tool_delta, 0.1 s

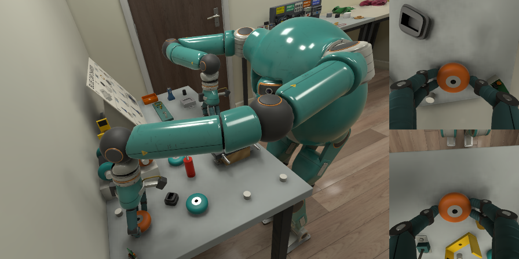R -12 464 753, -12 99 -5, 39 0 -92, 52, tips 0 -35 145, 12 35 147, -12 35 146. L -220 464 332, -14 99 -3, 13 -1 -99, 52, tips 0 34 145, 12 -35 147, -12 -35 147. Base. Camera 489, -9 54 84, 99 16 0

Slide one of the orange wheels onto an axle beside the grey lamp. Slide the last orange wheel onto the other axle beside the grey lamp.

R499501490500505506485t500518496i500485498m500486498 L506498485500505495485t500482496i500515497m500515497
